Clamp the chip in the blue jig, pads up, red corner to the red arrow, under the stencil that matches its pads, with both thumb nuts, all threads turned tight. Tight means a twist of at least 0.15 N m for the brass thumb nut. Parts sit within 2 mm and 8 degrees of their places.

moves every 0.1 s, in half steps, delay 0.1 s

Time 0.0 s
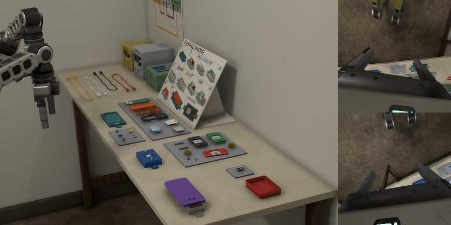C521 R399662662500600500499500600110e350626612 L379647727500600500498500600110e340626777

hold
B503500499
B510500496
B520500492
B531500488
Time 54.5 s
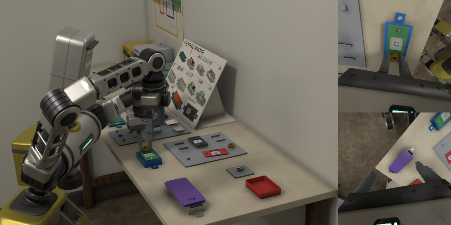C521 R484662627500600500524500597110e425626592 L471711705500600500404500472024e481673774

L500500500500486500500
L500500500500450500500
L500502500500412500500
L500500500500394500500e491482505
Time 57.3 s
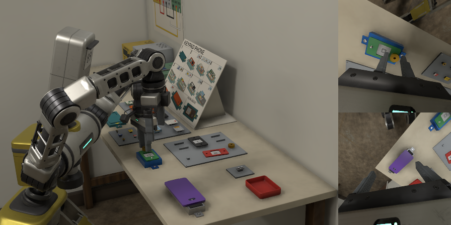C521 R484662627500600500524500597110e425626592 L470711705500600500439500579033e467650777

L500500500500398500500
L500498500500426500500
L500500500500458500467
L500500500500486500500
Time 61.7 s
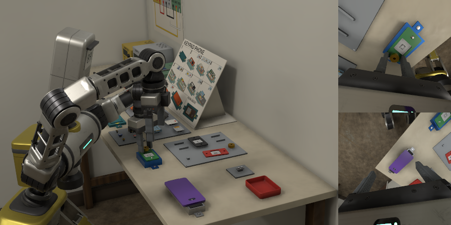C521 R485662627500600500524500597110e425626592 L470712705500600500441500419033e480672775

L500500500500390500500
L500500500500388500500
L500500500500388500500e490482501
L500500500500390500500
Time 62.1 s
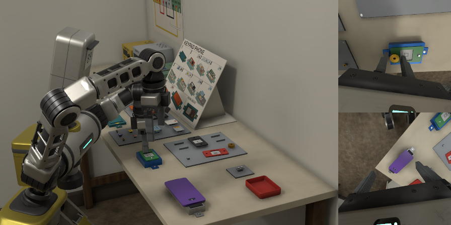C521 R485662627500600500524500597110e425626592 L471712705500600500519500402033e478669776

L500498500500390500500e488480504
L500498500500390500500
L500500500500390500500
L500502500500390500500e490482501
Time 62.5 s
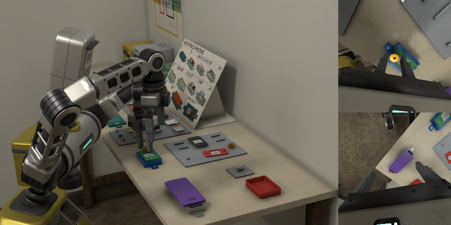C521 R484662627500600500524500597110e425626592 L471711705500600500584500446033e476665777

L500500500500388500500
L500498500500388500500
L500500500500390500500e488482502
L500500500500390500500
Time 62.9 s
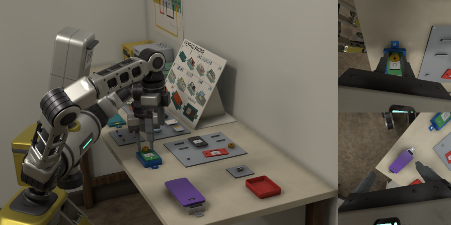C521 R484662627500600500524500597110e425626592 L471711705500600500597500524033e474661777

L500500500500390500500
L500500500500390500500e488482502
L500500500500396500500
L500500500500424500500
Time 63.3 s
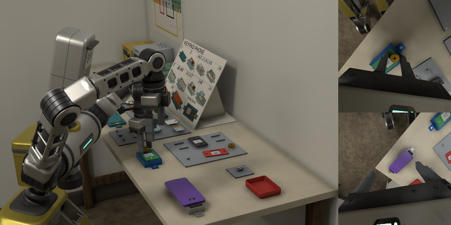C521 R485662627500600500524500597110e425626592 L471711705500600500550500587033e472657777

L500500500500458500467
L500500500500488500500
L500500498498510500500
L500500498498550500500e502506502
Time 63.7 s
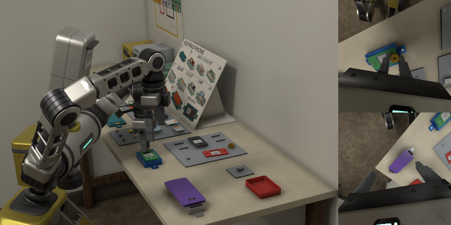C521 R485662627500600500524500597110e425626592 L471712705500600500526500597023e471656777

L500500498500590500500
L500500498500610500500
L500500498500612500500e512518500
L500500500500612500500
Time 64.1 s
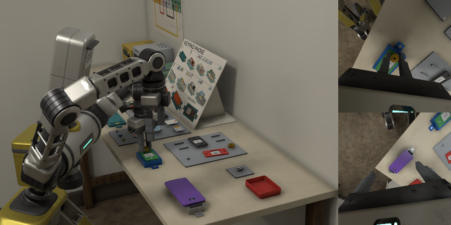C521 R485662627500600500524500597110e425626592 L471712705500600500578500562023e472658777

L500500500500612500500
L500500500500612500500e510516499
L500498498500612500500
L500498498500612500500e508510497
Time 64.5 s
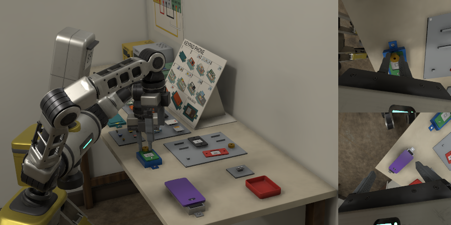C521 R484662627500600500524500597110e425626592 L471712705500600500599500485023e475662777

L500498498500612500500
L500498500500612500500
L500498500500612500500
L500498500500614500500e509516495
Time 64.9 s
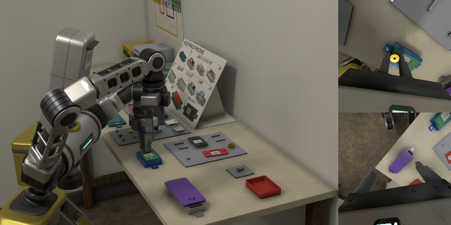C521 R485662627500600500524500597110e425626592 L471712705500600500557500418024e477666776

L500500498500616500500
L500500498500614500500e508512497
L500500500500616500500
L500500498500614500500
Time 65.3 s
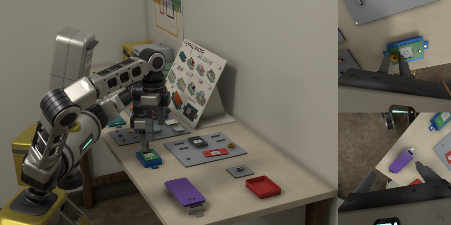C521 R484662627500600500524500597110e425626592 L470711705500600500479500402024e479669776

L500500498500606500500
L500500498500570500500e506508497
L500500498500528500500
hold
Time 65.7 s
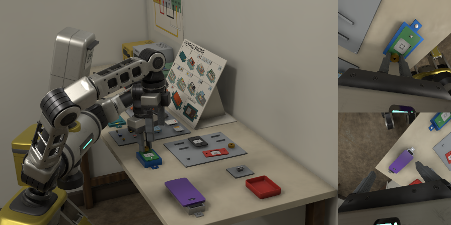C521 R485662627500600500524500597110e425626592 L471711705500600500427501432023e480672774

hold
L498500500500502500511
hold
L500500500
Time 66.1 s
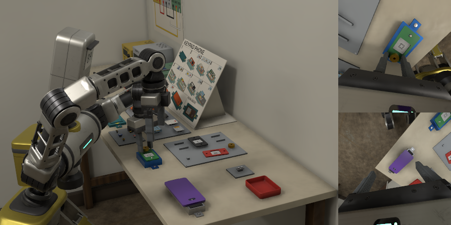C521 R484662627500600500524500597110e425626592 L470711705501600500426501433034e480672775

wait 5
L500502500
hold
hold
hold
L504484501
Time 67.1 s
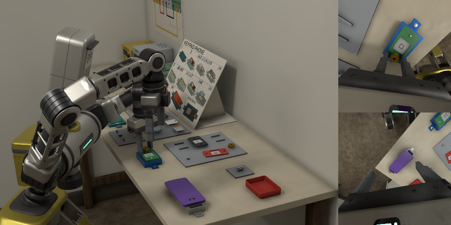C521 R484662627500600500524500597110e425626592 L471712705501600500426501433034e480672775

L510468502500496500500
L537468505500482500500
L566478508500466500500
L585488512500450500500
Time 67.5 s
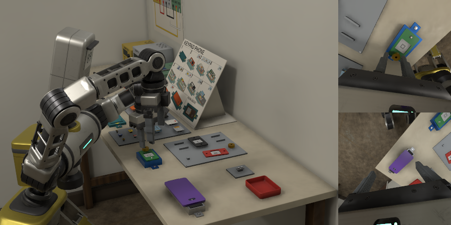C521 R484662627500600500524500597110e425626592 L474707705501600500430501429034e480671775

L593494512500438500500e497500505
L595498514500432500500
L597500514500430500500
L597502514500432498500
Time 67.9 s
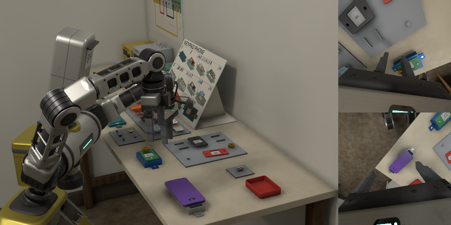C521 R484662627500600500524500597110e425626592 L493705708500600500466500406034e480672775

L597500514502432498500
L595500512502432498500e515492478
L595500512500432498500e516490473
L597500512500432498500e520494469
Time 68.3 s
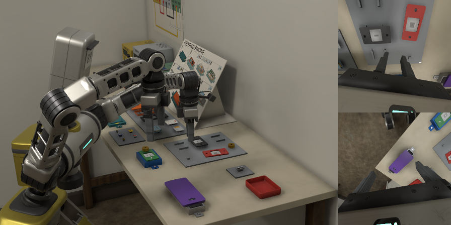C521 R484662627500600500524500597110e425626592 L514705711499600501515501401034e482672772

L597502512500430498500e523494462
L597504512500430498500e526496456
L595508512500432498500e525496452
L580518510500432500500e521498454
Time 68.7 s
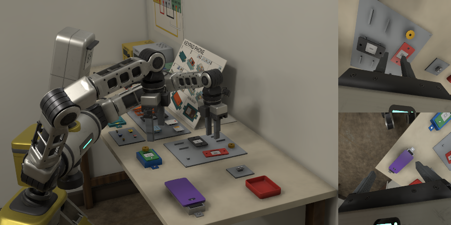C521 R484662627500600500524500597110e425626592 L534705713499600500562500421034e487670764

L562524507502434498500
L539526504502446498500
L518524501500460498500
L506514499500478498500
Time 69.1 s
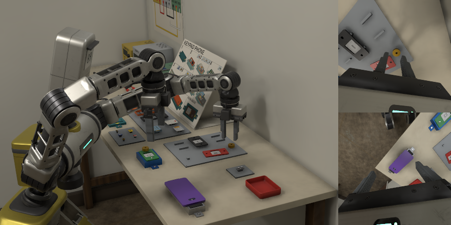C521 R485662627500600500524500597110e425626592 L547710715499600500590501457034e491671756

L502504500
hold
hold
hold
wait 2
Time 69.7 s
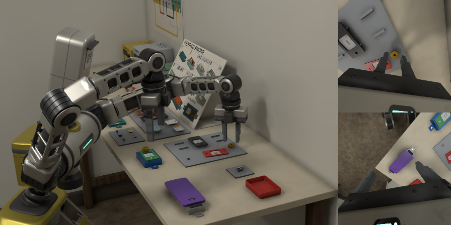C521 R484662627500600500524500597110e425626592 L548712715500600500594500466034e491672756

L500512498
L500524498
L500526500
L500518500
L500510500
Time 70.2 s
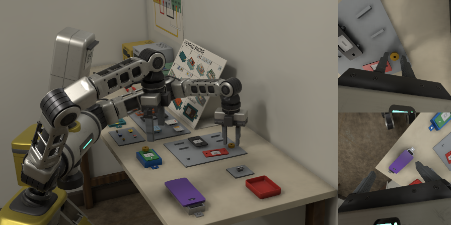C521 R485662627500600500524500597110e425626592 L548715715500600500594500466034e491674757

hold
hold
L500498500500500500466
hold
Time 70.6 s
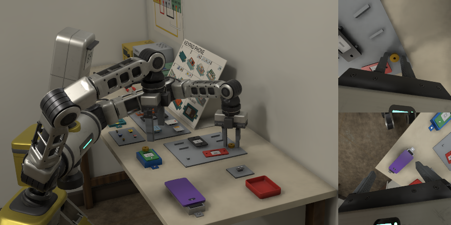C521 R484662627500600500524500597110e425626592 L548717715500600500594500466034e491674757

hold
hold
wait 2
L498482500
L496464499500496500500
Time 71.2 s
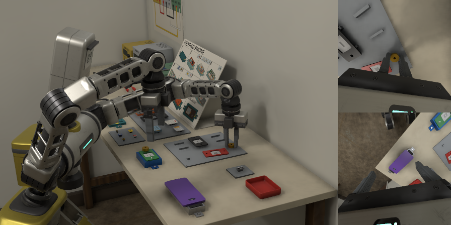C521 R484662627500600500524500597110e425626592 L548716715500600500594500466023e491674757

L478448491500476500500
L457448484500450500500e488468512
L434460478500426500500e478460526
L417478472500408502500e475468532
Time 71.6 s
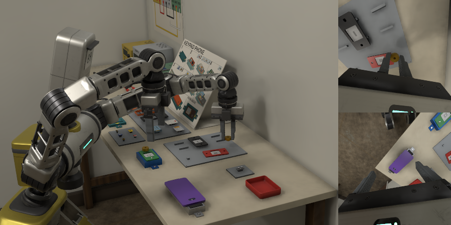C521 R485662627500600500524500597110e425626592 L544707713500600500599500484023e490670758

L410492467498400502500e476480532
L408498465498400502500e480486527
L408500467498400502500e481486523
L408500465500400500500e484484517
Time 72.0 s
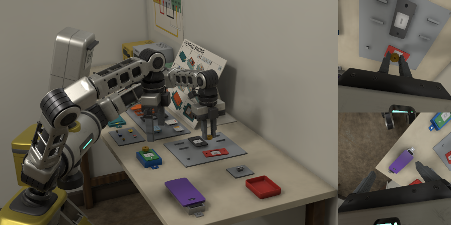C521 R484662627500600500524500597110e425626592 L525704707500600500586500551023e484664764

L408500465500400500500e485480510
L408500465498398502500e484474504
L408500467498398502500
L408500465498400502500
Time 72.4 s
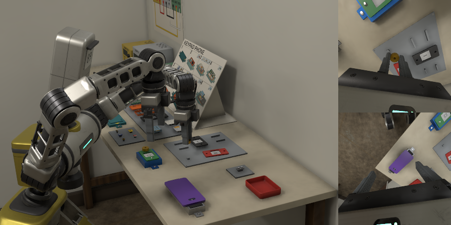C521 R484662627500600500524500597110e425626592 L506704700501600500530500595023e481660767

L408502465500400500500
L410504467500400500500e485458482
L423510471498400500500e483458482
L438516477498402502500e485464482
